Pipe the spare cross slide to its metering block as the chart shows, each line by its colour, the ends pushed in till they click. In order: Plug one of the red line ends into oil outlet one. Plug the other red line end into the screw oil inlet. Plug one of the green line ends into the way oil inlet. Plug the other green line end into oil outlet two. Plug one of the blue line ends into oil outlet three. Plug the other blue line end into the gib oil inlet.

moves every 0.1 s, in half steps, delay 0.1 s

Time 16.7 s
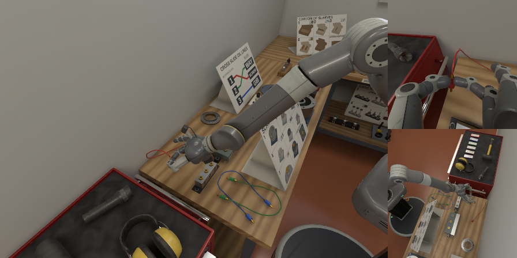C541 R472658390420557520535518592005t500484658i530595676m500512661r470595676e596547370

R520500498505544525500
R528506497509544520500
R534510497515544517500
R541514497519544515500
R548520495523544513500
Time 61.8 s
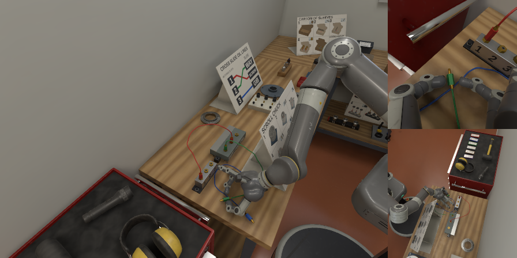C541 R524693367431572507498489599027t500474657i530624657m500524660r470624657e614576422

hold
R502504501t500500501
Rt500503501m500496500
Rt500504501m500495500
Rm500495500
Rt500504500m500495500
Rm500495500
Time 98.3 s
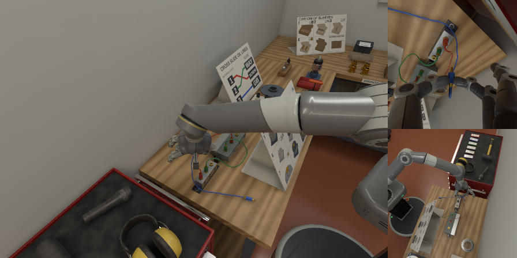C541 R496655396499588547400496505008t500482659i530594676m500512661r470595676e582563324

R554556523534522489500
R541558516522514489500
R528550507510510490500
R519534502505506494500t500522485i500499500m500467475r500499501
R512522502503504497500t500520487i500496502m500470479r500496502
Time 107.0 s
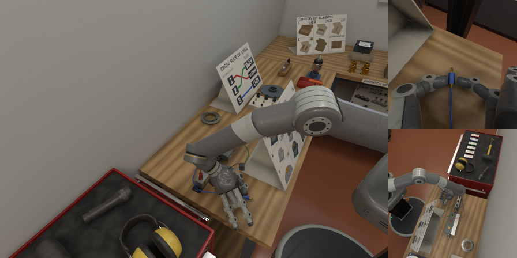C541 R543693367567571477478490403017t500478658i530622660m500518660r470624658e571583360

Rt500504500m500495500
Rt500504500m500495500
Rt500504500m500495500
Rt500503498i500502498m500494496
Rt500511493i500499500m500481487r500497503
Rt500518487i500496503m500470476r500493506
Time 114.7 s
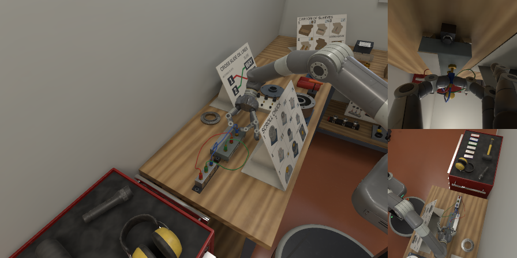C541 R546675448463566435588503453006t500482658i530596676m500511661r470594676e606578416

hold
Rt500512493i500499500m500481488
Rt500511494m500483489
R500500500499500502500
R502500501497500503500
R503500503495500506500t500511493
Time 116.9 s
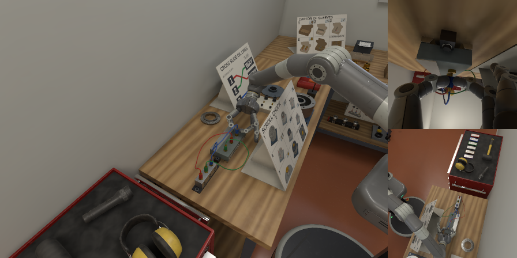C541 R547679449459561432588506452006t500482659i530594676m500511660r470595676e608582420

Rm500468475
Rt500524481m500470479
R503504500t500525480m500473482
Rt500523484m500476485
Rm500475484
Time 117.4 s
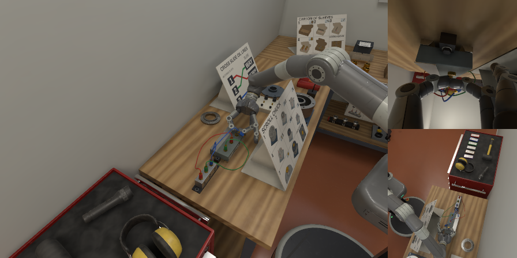C541 R547680449459561432588506452000t500485658i530595676m500502653r470595676e607583420

Rm500474483
Rt500523483m500473481
Rt500523484m500474482
R502496501501506496500t500516489i500508496m500484489r500508496
R505492504503512490500t500500497i500519489m500505500r500519490
R510486510508522478500t500490499i500522486m500520505r500521487
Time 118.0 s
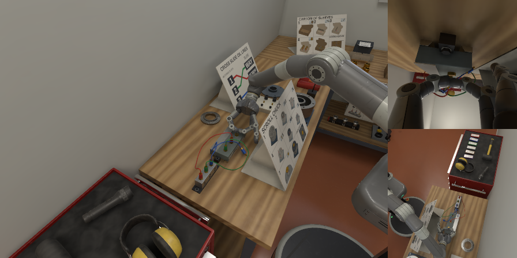C541 R547680449459562433587505451000t500485659i530596676m500502655r470596676e607582419

R513482513511532468500t500488499i500519487m500522505r500516489
R516480515514538460500i500513491r500508494
R520482516517542454500t500494500i500508494
R522488518519540451500t500498500i500504496m500502501r500507494
R523492516522536451500i500502498
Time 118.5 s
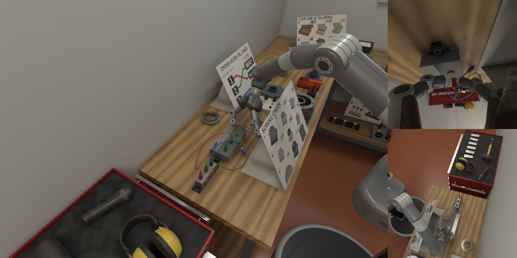C541 R551676453463580453566487426027t500474658i530623659m500524660r470616664e602567406

R523496513522534451500t500501500m500499500r500505496
R523498513522532451500
R524504512522532451500
R522508511524536452500r500505496
R523512506521538455500r500504496
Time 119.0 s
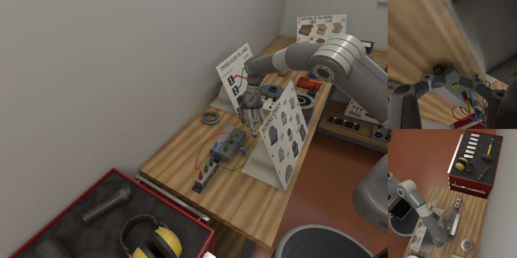C541 R559675458493597478529481406027t500474658i530625657m500524660r470621661e591564389

R526514500517542460500
R522518495513550472500
R520520488508556481500
R516520477499558492500
R505520465493558502500
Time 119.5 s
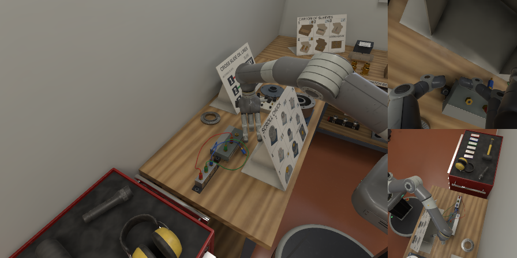C541 R565679457517598488480492402026t500474658i530625657m500524660r470625657e582571380

R486516447491546508500
R466510431492528506500
R455504425497508503500
R456502431500496503500
R460500442502494504500
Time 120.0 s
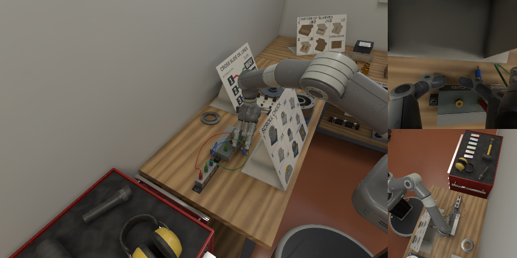C541 R560683442508597479448486416026t500474658i530625657m500524660r470625657e582568375

R468500451502494504500
R473500460e493496464
R478498470500498503500
R485500480
R493498487
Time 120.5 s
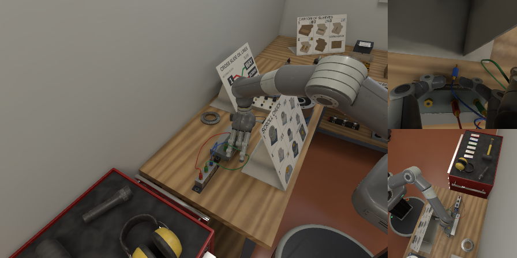C541 R551683429506598480452486413026t500474658i530625657m500524660r470624657e580565364

hold
R498500499
hold
R500500500
hold
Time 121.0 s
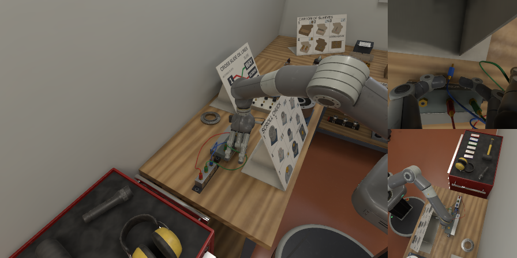C541 R550683428506598480452485413026t500474658i530625657m500524660r470624657e580565363

hold
R503508500502496504500r500501499
R503516500501494508500
R503522497499496507500
R503524500499496507500
R503522500501496506500
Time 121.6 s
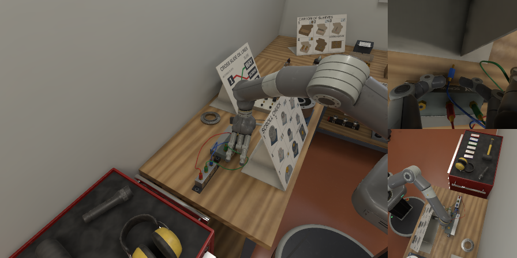C541 R550686427502598480455483412026t500474658i530625657m500524660r470625657e580565364

R501518498
R498514499
R500510500
R500506500r500500501
hold
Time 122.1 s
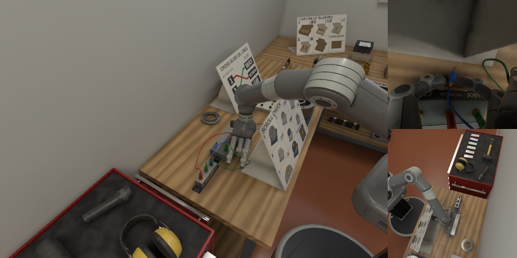C541 R550691427500598480457482411026t500474658i530625657m500524660r470625656e579567365

R500502500
Rt500504500m500496500
Rt500505500m500495500
Rm500495500
Rt500504500m500495500
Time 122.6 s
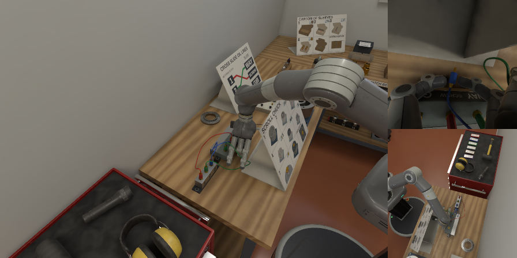C541 R550691427500598481457482411021t500477658i530625657m500521660r470623658e579567365

Rm500495500
Rt500503500m500495500
Rt500499500m500499500
Rt500508496i500496503m500487493r500499500
Rt500516490i500493506m500474483r500496503
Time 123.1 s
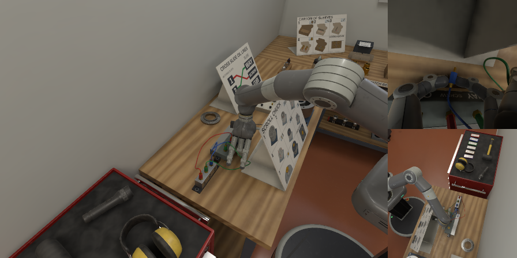C541 R550691427500598481457482411013t500480658i530625657m500516661r470623658e579567365

Rt500522486i500493506m500467475r500493506
R500498500t500521487i500492506m500468476r500493505
R500494500i500492506r500495504
R500488500i500492506r500495503
R502482501t500521487i500492505r500494504
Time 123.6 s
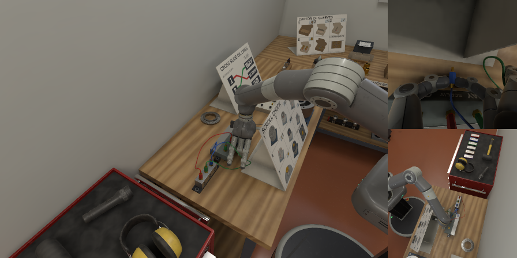C541 R550691427500598481457482411008t500483656i530615664m500513659r470612667e579567365

R502476504500498497500i500492505m500467475
R503474505501498496500i500492505r500494504
R503474505501498496500i500492505m500466475
R503482505501500496500i500492504
R503490505501500496500i500493503r500499500
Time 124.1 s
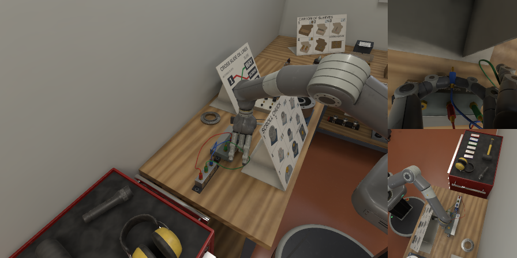C541 R551685428502598481458484411007t500483657i530603672m500514659r470604672e581564364

hold
Ri500496502
Rr500497501
hold
Rr500496502
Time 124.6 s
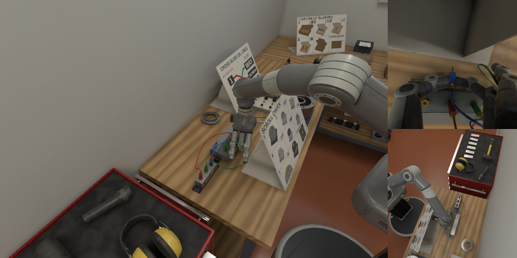C541 R551683429505598481458485411007t500483657i530595676m500514660r470602673e580564364

R502498501r500496502
R505496507
R509494515498502499500
R513492529495502496500
R520488542494500495500r500498500
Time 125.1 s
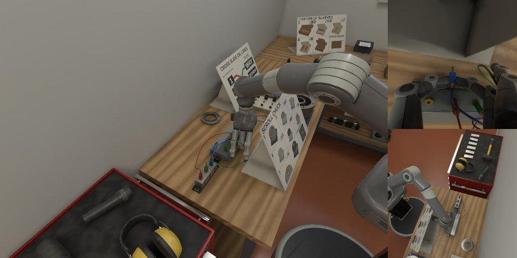C541 R553682431505598481457485411007t500483657i530594676m500514660r470596676e581564365

R523484557498488496500
R523478567503474497500
R516476562503460503500
R505478551502450510500
R496478533498448522500
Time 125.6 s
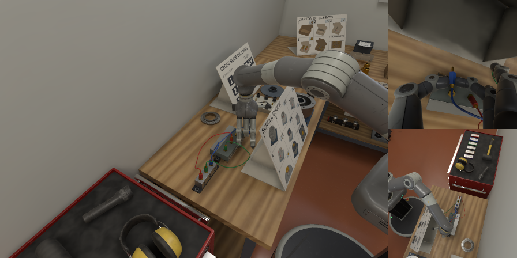C541 R558677447510598482479485404007t500483657i530594677m500514660r470594676e582567375

R491478521493454531500
R486478511491458536500
R482480503488460540500
R480484496487462544500
R479486494486462545500
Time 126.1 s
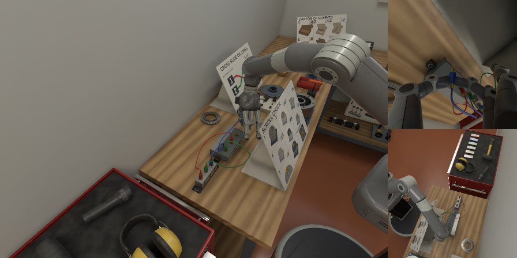C541 R553672451488596475527479406007t500483657i530594677m500514660r470594676e590561384

R479490494485462544500
R478496492483460546500
R481502492486458545500
R484506492487458544500
R486506491488464537500
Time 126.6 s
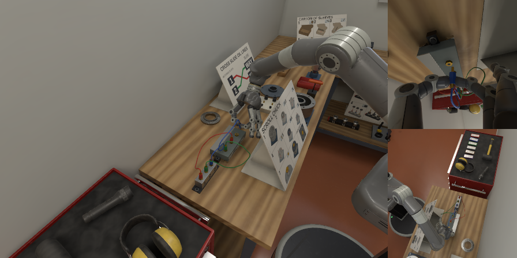C541 R547670448464581454568488427007t500483657i530594677m500514660r470594676e600562399

R488508496492470529500
R491506495494480521500
R495504496496488512500
R498502499498496506500
hold
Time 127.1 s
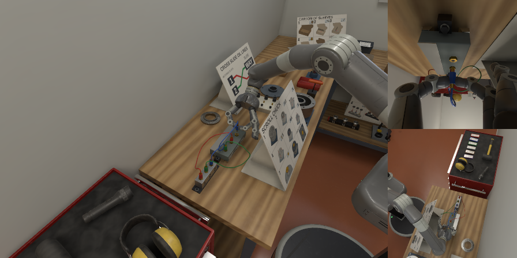C541 R545671447460570441583500444007t500483657i530594677m500514660r470594676e604570410

hold
hold
R501508498502500501500
R501516498
R501516498500498500500
R500512500
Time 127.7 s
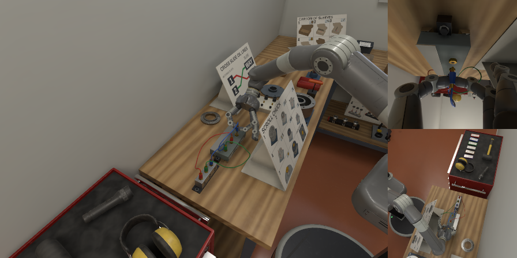C541 R545673446459570441583501444007t500483657i530594677m500514660r470594676e603571410

R500508500
R500506500
R500504500
R502504501
R502504501
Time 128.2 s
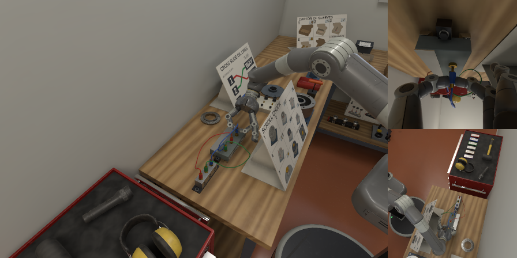C541 R545675446460570441583501444007t500483657i530594677m500514660r470594676e603572411

hold
R500502500
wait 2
R500504500
R500508500
R500510500
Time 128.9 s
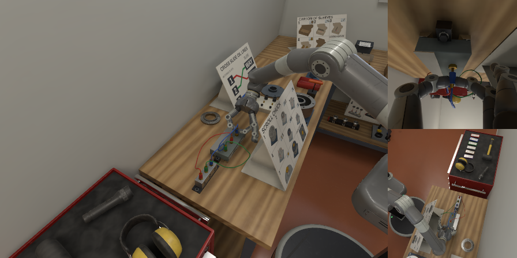C541 R545676446460570441583501444007t500483657i530594677m500514659r470594676e603573411

R500512500
hold
hold
hold
R498510499
R498514499
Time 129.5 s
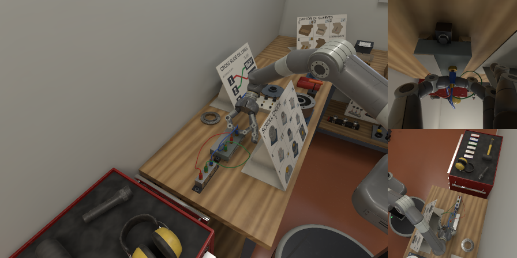C541 R545677446460570441583501444007t500483657i530594677m500514659r470594676e603574411

R498518499
R498522499
hold
hold
hold
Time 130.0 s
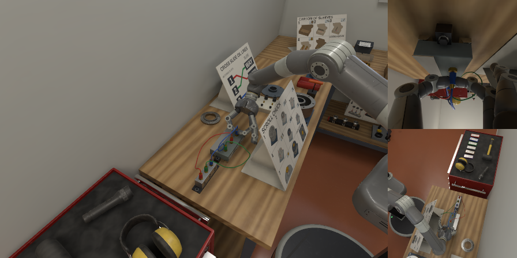C541 R545679446459570441583501444007t500483656i530594677m500514659r470594676e602574411

R501512498
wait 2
R500510497t500511494m500480489
R500508497t500500499m500499500
Rt500498500m500501500
Rt500497500m500502500
Rt500497500m500503500
Rt500492501i500509496m500508500r500509496
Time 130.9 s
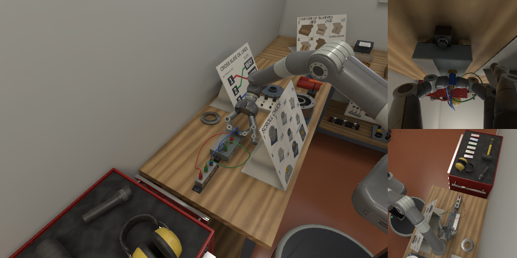C541 R545680446460570441583501444012t500481656i530594677m500516660r470594676e602575411

R500498500t500491502i500519490m500508500r500516492
Rt500495501i500523486r500521488
Ri500519487m500502500r500519488
R502498501t500499500m500502500r500514489
R503490505i500507494r500509493
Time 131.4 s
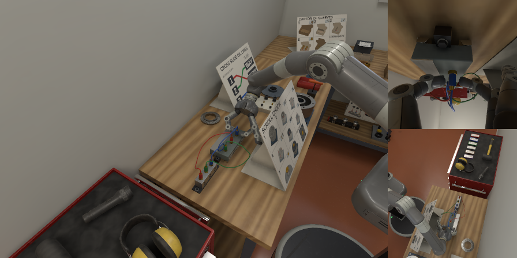C541 R545680446460570441583501444027t500474657i530617664m500524660r470615665e602575412

R507480511t500497501i500504496m500503500
R512468517r500503498
R517456524t500496500i500504496m500504500
R516438531503504497500t500497500i500503497
R510424532507508495500t500497500m500503500
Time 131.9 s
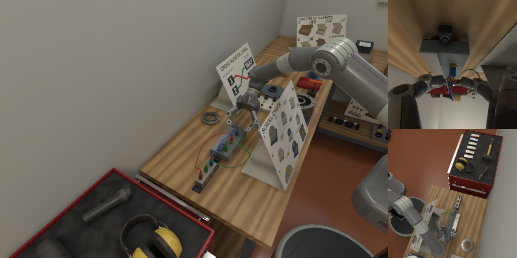C541 R547673450460570441583501444033t500471658i530620661m500527660r470624658e605572412

R500412528509514492500m500502500
R489406527512520489500t500497500i500503497m500503500
R480404525512522489500t500497500
R475408524509524492500t500496500i500503497m500503500
R475420521508522494500i500506494
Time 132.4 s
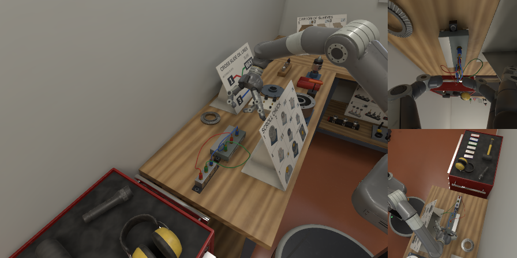C541 R546649458458578454573500432041t500467657i530618662m500531660r470624657e609558405

R476434517505518494500t500497501m500503500
R481454510503514497500t500497502m500503501
R489474507501508498500
R496488505m500501501
hold
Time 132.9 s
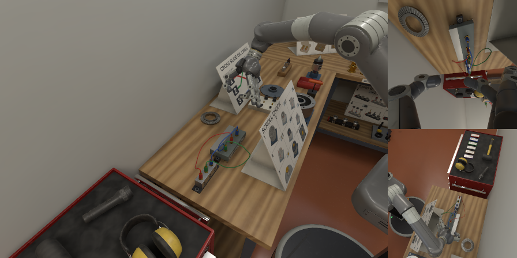C541 R541633463455582464562500421049t500463659i530619662m500535661r470624657e610552400

hold
hold
hold
hold
hold
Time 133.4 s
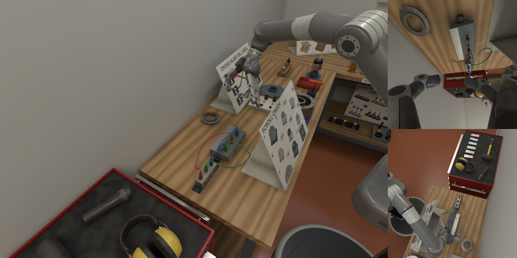C541 R540633463455582464562500422050t500463659i530619662m500535661r470624657e610552400

hold
hold
hold
hold
hold
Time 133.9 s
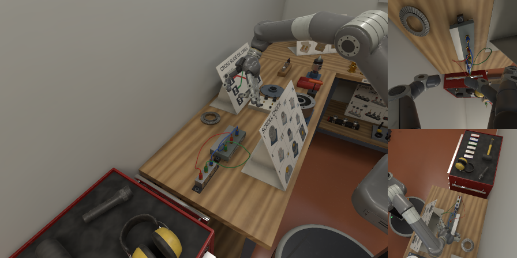C541 R540633463455582464562500422050t500463659i530619662m500535661r470624657e610552400

done
